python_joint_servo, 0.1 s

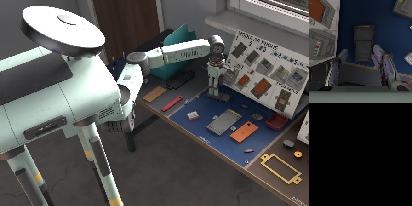R joints -59 85 89 77 95 90 42, 794 215 48, 0 0 -100, -86 -50 0, 69. Torso joints 620. Base. Camera -11 -1054 1315, 26 70 -66, 89 -45 -13
arm.servo_j([-1.035, 1.479, 1.547, 1.342, 1.663, 1.569, 0.737])
arm.gripper.move(0.069)
torso.move(0.620)
base.move(0.000, 0.000, 0.000)

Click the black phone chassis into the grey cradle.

arm.servo_j([-1.037, 1.477, 1.549, 1.349, 1.665, 1.567, 0.731])
